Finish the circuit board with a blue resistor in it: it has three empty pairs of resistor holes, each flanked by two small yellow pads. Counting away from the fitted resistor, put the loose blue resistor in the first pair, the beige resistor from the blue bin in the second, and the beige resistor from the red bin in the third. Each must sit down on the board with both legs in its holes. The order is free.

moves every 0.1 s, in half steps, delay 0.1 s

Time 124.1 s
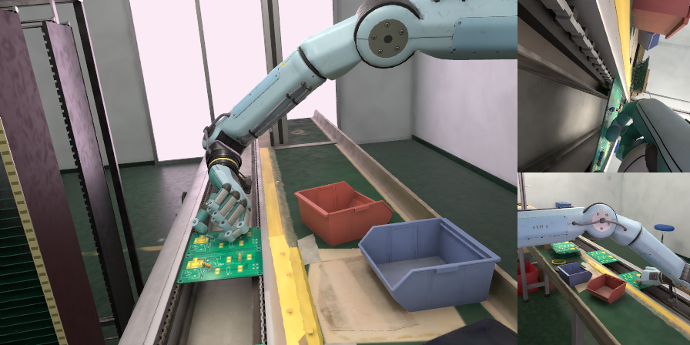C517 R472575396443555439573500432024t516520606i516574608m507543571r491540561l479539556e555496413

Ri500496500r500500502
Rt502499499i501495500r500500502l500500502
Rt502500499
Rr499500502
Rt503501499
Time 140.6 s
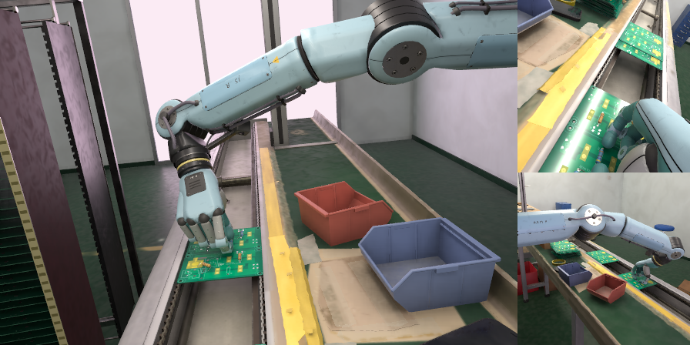C517 R481577389526597501501500400012t517527606i518564608m507545565r490542558l479541553e552501394

Rt500500501m500499505r500498503l500500503
Rt500501500m500500506r500497504l500499503
Rt500501500m500500506r500498503l500500503
Rm500500505r500499503l500500502
Rl500500502
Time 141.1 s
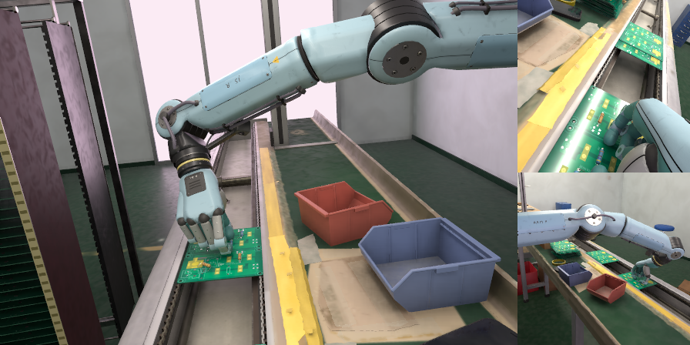C517 R481577389526597501501500400014t517526606i517567608m507544572r490539562l478540556e552501394

Rr500500502
Rl500500501
Rr500501502l501499502
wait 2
R503492499
R503488499
R505480498
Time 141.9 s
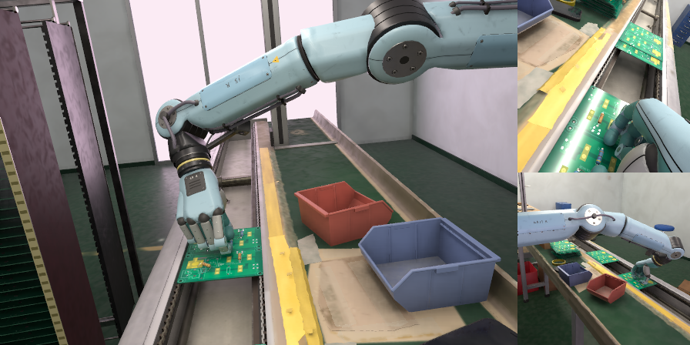C517 R481576389526597501501500400014t517526606i517567608m507544574r490540566l479539560e552501394

R505474498499498502500
R507470494498496510500
R507470490499494517500
R501474483496494527500
R497482477496492533500
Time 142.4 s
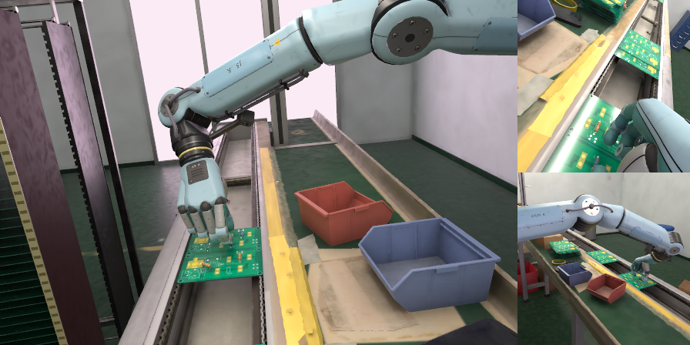C517 R482571388520598500503499400014t517526606i517567608m507544574r490540566l479539560e553493391

R494488475496490538500
R491492472496488542500
R490494473496488542500
R488494473495488544500
R488494473495488544500
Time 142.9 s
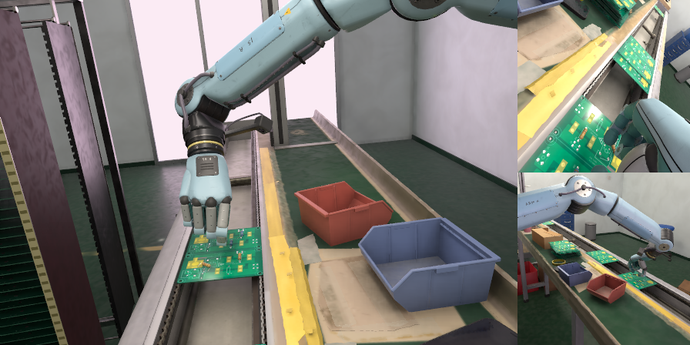C517 R479570382492600497511498401014t517526606i517567608m507544574r490540566l479539560e557479383

R488496473493488543500
R488496473494488541500
R488496474494488541500
R488496474496488542500
R489498477495490540500e511472509
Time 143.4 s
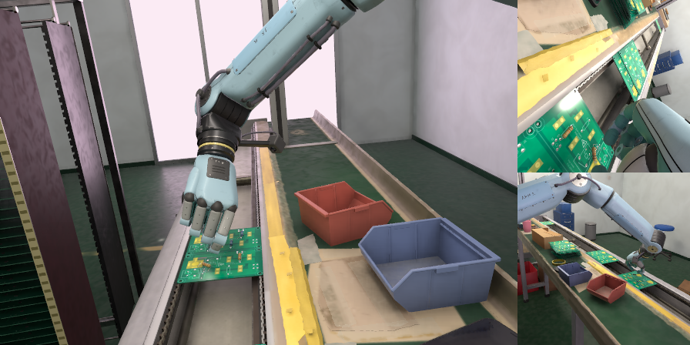C517 R475569376462592490521498402014t517526606i517567608m507544574r490540566l479539560e560471381

R491498481496492533500
R494496484496494527500
hold
R500498496498498508500
hold
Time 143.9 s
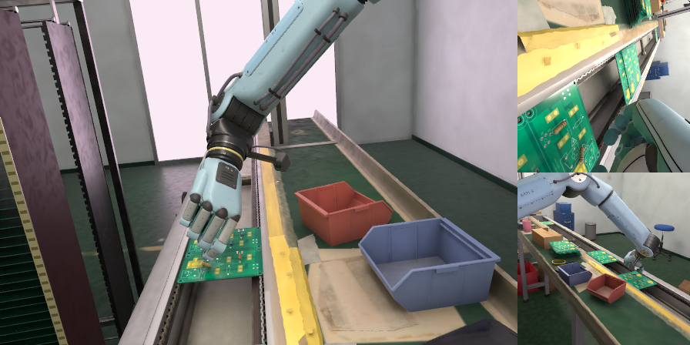C517 R472569373445582486526500403014t517526606i517567608m507544574r490540566l479539560e561467382

hold
hold
R502498501498494504500t500499500i500502500
R502500501497488507500t499496500i499505500
R504502502492478512500
R504504502491472516500
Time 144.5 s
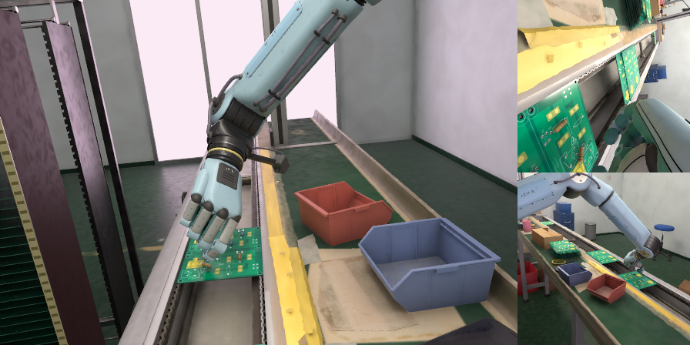C517 R472569373444581483529500404017t517525606i517569608m507544574r490540566l479539560e561467383

R505504504488468516500t500499500
R503504503487466518500
R503506503486464520500
R502506505488462521500
R503504503488462521500
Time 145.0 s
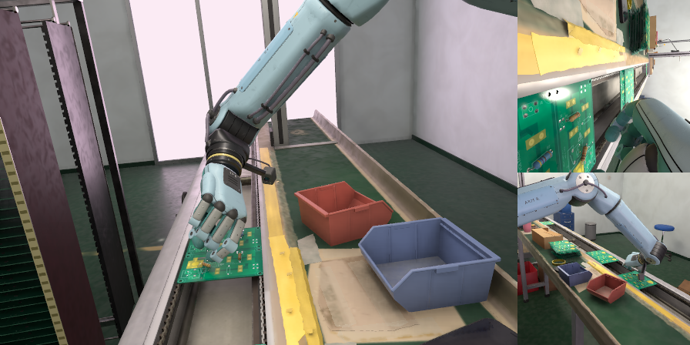C517 R472570373441572463550497413021t517522606i517572608m507544574r490540566l479539560e558474390

R503504503488464521500
R501506503487466518500
R501508503488468516500
R502512501489474515500
R501514503492480512500
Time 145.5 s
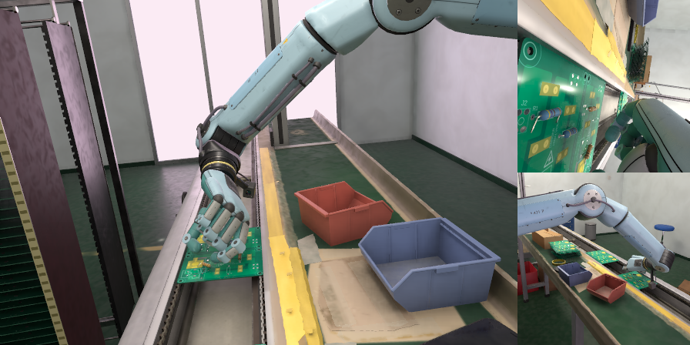C517 R472571372444559442571498429021t517522606i517572608m507544574r490540566l479539560e555485397

R502514501
R500512500498494504500
R503510499
R503506499
hold
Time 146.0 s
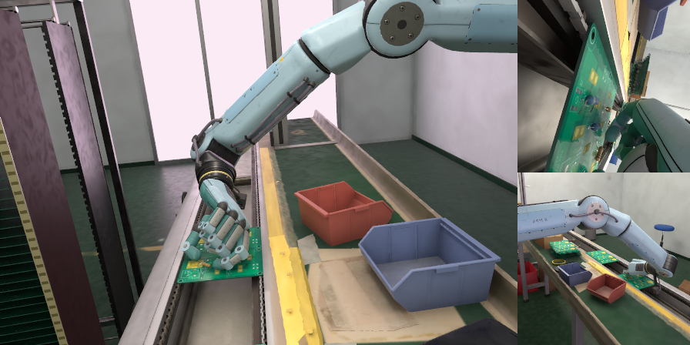C517 R472575372447554435577500436021t517522606i517572608m507544574r490540566l479539560e554492400

hold
hold
hold
Rt501503500i500496500
Rt502505500i501495500
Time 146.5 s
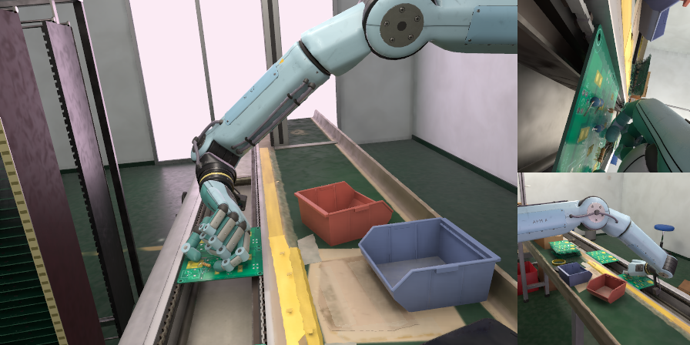C517 R472575372447554435577500436021t516522606i517572608m507544574r490540566l479539560e554493400

Ri501495500
Rt501503500i501495500
Ri501495500
Rt501501500i501495500
Rt501502500i501495500
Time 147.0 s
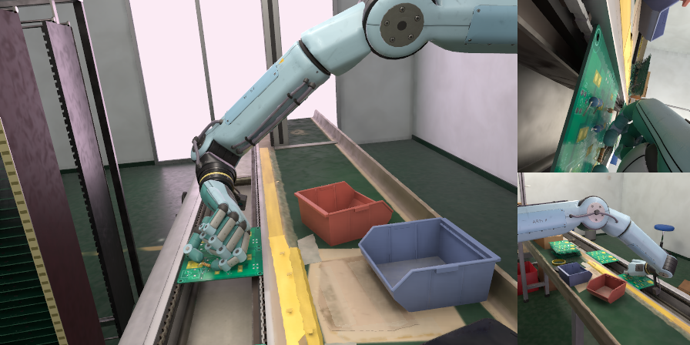C517 R472575372447554435577500436013t517527606i518565608m507544574r490540566l479539560e554493400

Rt500503500i500495500
Rt500504500i500495500
Rt501500500i500499500
Rt501503499i501497498m500500499r500500499l500500499
Rt501505497i501494496m500500497r500500497l500500497
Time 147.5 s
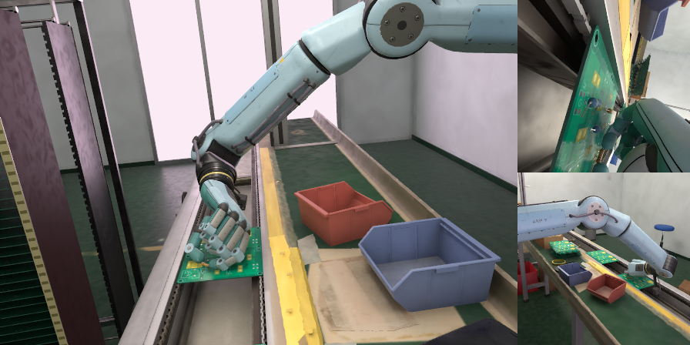C517 R473575372447554435577500436009t517529607i518561609m507544574r490540566l479539560e554493400

Rt501507497i501493496
Rt501506497m500500497r500500497
Rm500500497r500500497l501501498
Rm500500497l501501498
Rm500500497r499500497l501501498
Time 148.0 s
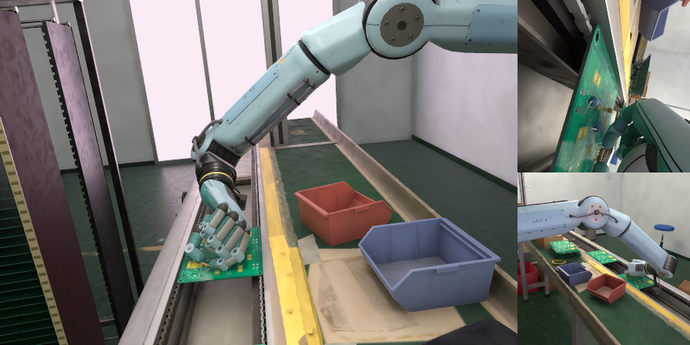C517 R472575372447554435577500436008t517530607i518562608m507544570r491540562l479539556e554493400

Rm500500497r499500497l500500498
hold
Rm500500497r500501498l500500498
hold
R503498499
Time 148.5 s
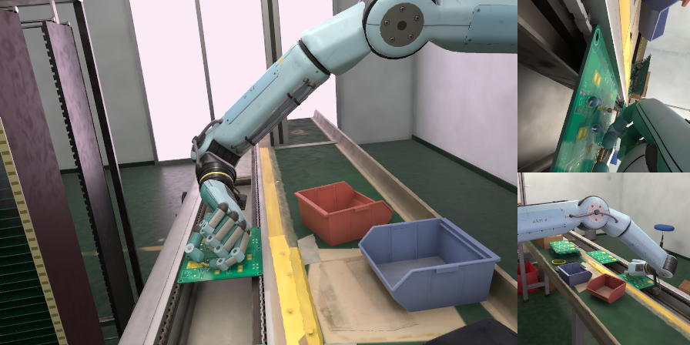C517 R472575372447554435577500436008t517530607i518562608m507544566r490540558l479540553e554493400

R503496499m500501498r500501499l500501499
R501492498
R501486498501500498500
R503482499502502496500t500503498i501494497r500501499l500501499
R503478497503506493500t499501499i501496498m500500501
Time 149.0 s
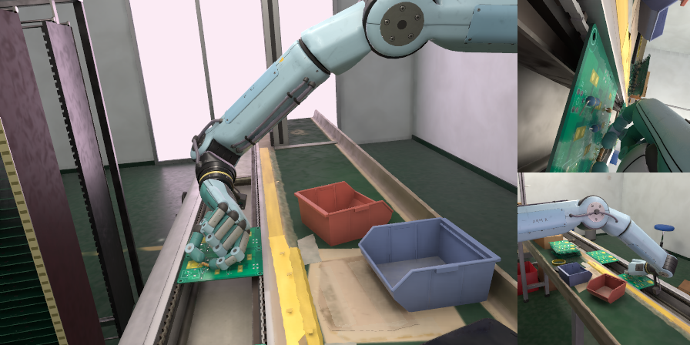C517 R472574372447555435577500436009t518530607i518562608m507545563r490541557l478541552e554492399

R505480498507510485500m500500502r500501500l500500501
R506482496511514476500r499500502
R507486494515518472500m500499502l501499502
R508486493517520468500
R508486493518522466500
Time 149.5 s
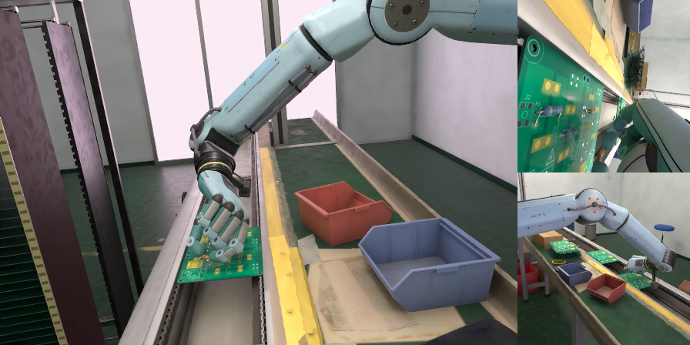C517 R473571372449564443572495431009t517530607i518562608m507545565r490542558l478541553e554487396

R508488493516522465500
R508488493516522465500
R508492493517522464500
R508494493519522465500
R508494493518522466500
